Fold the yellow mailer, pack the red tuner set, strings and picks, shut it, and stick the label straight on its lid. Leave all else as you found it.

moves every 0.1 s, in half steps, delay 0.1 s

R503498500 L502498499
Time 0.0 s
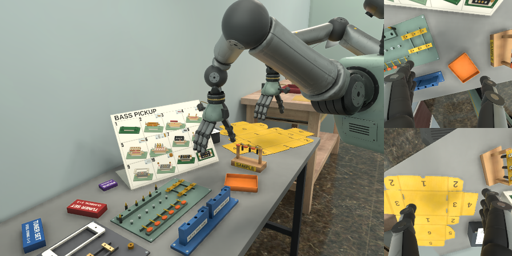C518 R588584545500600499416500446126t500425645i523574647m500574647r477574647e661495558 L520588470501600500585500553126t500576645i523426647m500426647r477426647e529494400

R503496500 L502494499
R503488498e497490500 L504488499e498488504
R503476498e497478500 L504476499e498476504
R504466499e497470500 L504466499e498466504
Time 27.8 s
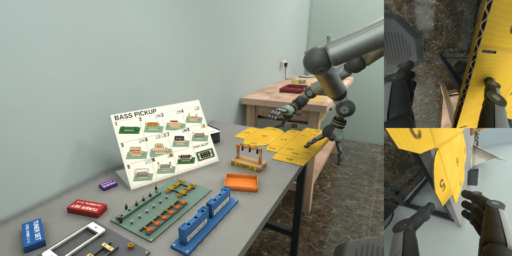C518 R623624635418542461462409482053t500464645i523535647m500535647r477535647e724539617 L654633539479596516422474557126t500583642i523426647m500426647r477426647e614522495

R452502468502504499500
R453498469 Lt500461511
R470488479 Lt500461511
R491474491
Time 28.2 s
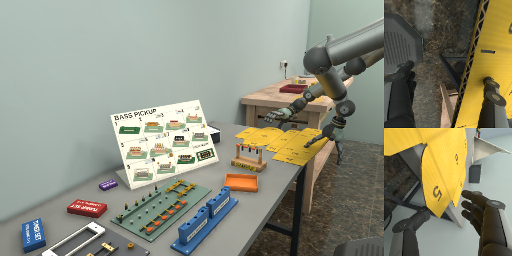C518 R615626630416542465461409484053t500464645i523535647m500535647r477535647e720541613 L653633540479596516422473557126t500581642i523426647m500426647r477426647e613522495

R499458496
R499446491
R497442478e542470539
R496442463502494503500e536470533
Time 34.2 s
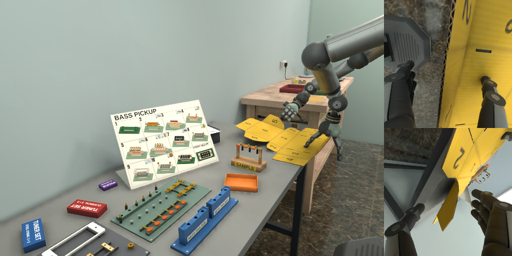C518 R626617621427541446520437425094t500443645i523554646m500555647r477555647e730534623 L653630540488599509420485558126t500577644i523426647m500426647r477426647e611518494

R434494459483506500500t500503500
R436492455484502499500
R453488462489500498500t500505500i500497500m500497500r500497500
R478478476494496499500t500501500i500499500m500499500r500499500 Lt500470508
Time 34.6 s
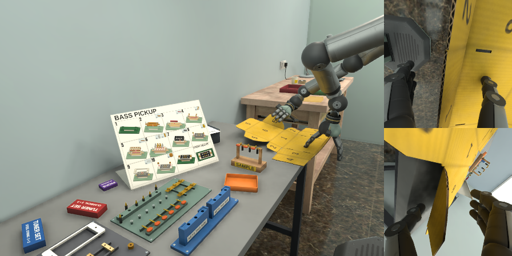C518 R612616613426535443517428433090t500444645i523552646m500552647r477552647e717538614 L653630540488599509420485558126t500577644i523426647m500426647r477426647e611518494

R506450481504490502500t500502500i500498500m500498500r500499500
R525424477512484503500i500501500m500501500r500501500e567468560
R540414474516480506500
R544418469517478507500 L512522486
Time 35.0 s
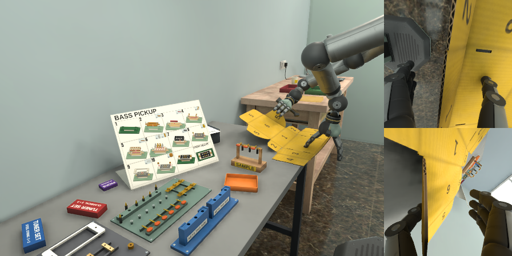C518 R614604608430536439524431432087t500446645i523551646m500551647r477551646e723534620 L653630540488599509420485558126t500577644i523426647m500426647r477426647e611518494

R548428461519478506500 Lt500470508
R555438456521476505500
R562450453521474509500t500502500
R567460452524472513500
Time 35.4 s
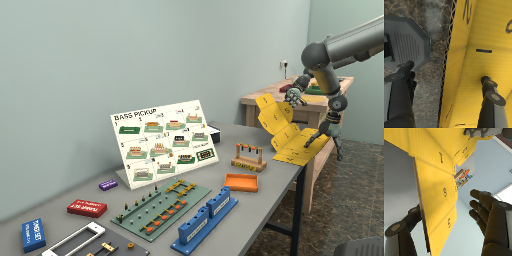C518 R626590600439543434538443427088t500446645i523551646m500551647r477551647e738525631 L653630540489599509420486558126t500577644i523426647m500426647r477426647e611518494

R571474452526472516500t500502501
R574482452526472519500 Lt500471508
R576492451526476519500
R577502450526480516500t500501500i500502500m500502500r500502500
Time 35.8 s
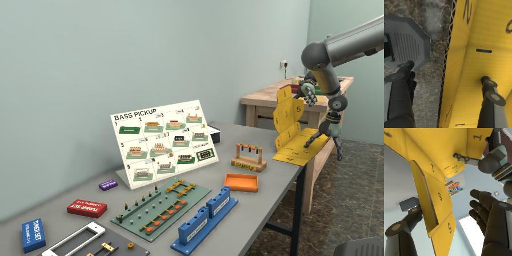C518 R642584590446549431559464428088t500446645i523551646m500551647r477551647e751518635 L653630540489599509420486558126t500577644i523426647m500426647r477426647e611518494

R576510448520484515500t500501500
R575516447515488514500
R572524449512490513500t500499500i500503500m500503500r500503500
R568530454511490512500t500502500i500499500m500499500r500499500
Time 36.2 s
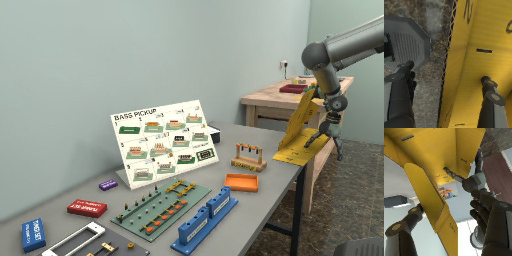C518 R658587579448553433570482431090t500445645i523553646m500553647r477553647e764515636 L653630540489599509420486558126t500577644i523426647m500426647r477426647e611518494

R560534460510490510500i500499500m500499500r500499500
R544532469509492509500t500503500i500498500
R510512493507498503500t500502500 Lt500472508
R477490516507502493500t500507500i500497500m500497500r500497500
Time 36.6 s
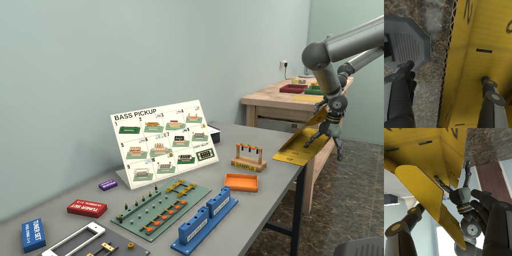C518 R669594572448554434575492434091t500444645i523553646m500553647r477553647e772516634 L653630540489599508420486558126t500577644i523426647m500426647r477426647e611518494

R450474536508506484500t500514500i500493500m500494500r500494500e453486514
R433466548509508479500t500514500m500493500r500493500
R435468547514504478500t500517499i500491500m500491500r500491500
R446476538517500478500i500494501m500494501r500494501
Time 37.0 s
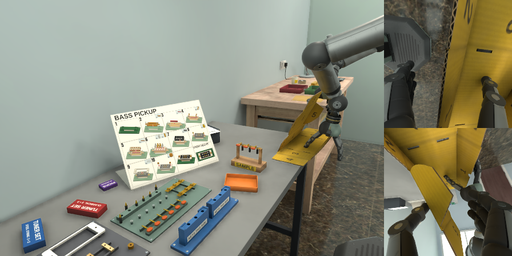C518 R658588581452564439571488431074t500455645i523547646m500547647r477547646e764513636 L653630540489599508420486558126t500578644i523426647m500426647r477426647e611518494

R456482534524494478500t500511499m500495500r500495500
R462486530533488477500t500505500m500499501r500499501
R465486527537484473500t500511498i500487498m500487498r500487498
R469486525537484473500t500509498i500489499m500489499r500489499
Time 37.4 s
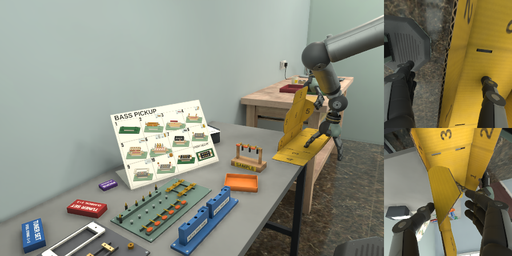C518 R649585589467581452574490433059t500465645i523542647m500542647r477542647e746509638 L653630540489599508420486558126t500578644i523426647m500426647r477426647e611518494

R475490520534486478500t500514496i500487498m500487498r500487498
R482494513526490484500t500497501i500500501m500500501r500501500
R489496508516494488500i500500501m500500501r500500501
R490498507511498492500t500495502i500500501m500500501r500500501
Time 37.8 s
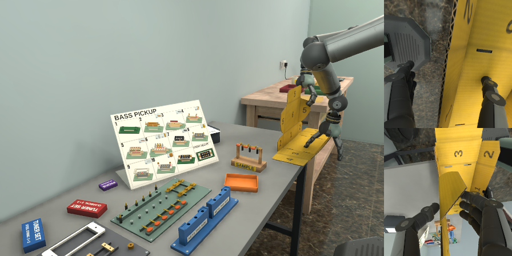C518 R644584593484594468579493439041t500472643i523531646m500531646r477531646e727502635 L653630540489599509420486558126t500578644i523426647m500426647r477426647e611518494

R492500506508500494500t500500501i500499500m500499500r500500501
R492500503507500495500t500507499i500497499m500497499r500497499e477488492
R494500502505500497500t500513497i500494499m500494499r500495499e478484493 Lt500472508
R494500502505500497500t500514497i500494499m500494499r500494499e478484493
